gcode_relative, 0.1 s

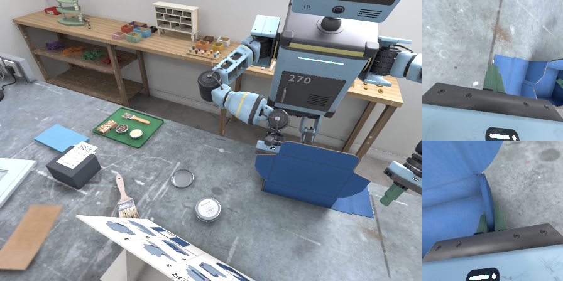R 570 -109 21, 61 0 -80, 0 -100 0, 9. L 572 271 49, 42 -31 -85, -1 -94 34, 0. Base. Camera 1145 -149 698, -70 -21 -69, -30 95 2

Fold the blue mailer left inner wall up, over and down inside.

T1 G91 G1 X-0.4 Y-0.3 Z-0.1 A1.1 B-0.2 C-0.3 S0.0
T2 G91 G1 X-0.1 Y-1.3 Z-1.0
